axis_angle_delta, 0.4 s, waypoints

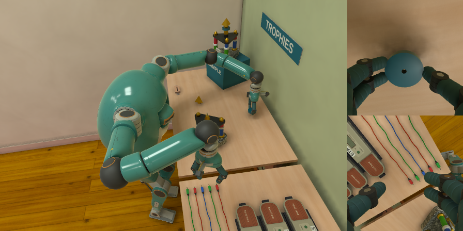R 430 -385 305, 1 1 -100, -97 22 -1, 50, tips 0 -34 146, 12 33 147, -12 33 147. L 594 305 47, 0 0 -100, 11 -99 0, 43, tips 0 30 145, 12 -30 147, -12 -30 146. Base. Camera 509 -874 1056, -26 70 -66, 96 24 -11

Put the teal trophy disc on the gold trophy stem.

right position: 0.0 0.0 0.0; gripper: 5.0; thumb: 0.0 0.0 0.0; index: 0.0 0.0 0.0; middle: 0.0 0.0 0.0
left position: 0.0 0.0 0.0; rotation: 0.27 0.95 -0.16 0.3; gripper: 2.9; thumb: 0.0 -1.3 -0.3; index: 0.0 1.1 -0.2; middle: 0.0 1.0 -0.2
base: -4.0 0.1 5.6
